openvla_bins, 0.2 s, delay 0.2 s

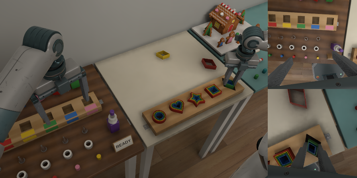R 449 -32 1094, -2 63 77, 100 7 -3, 32. L -210 60 736, -2 63 77, 76 -50 42, 128. Base. Camera 865, 2 -63 -78

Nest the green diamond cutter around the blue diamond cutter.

128 128 128 128 128 128 57 128 128 128 128 128 128 255 128 128 128
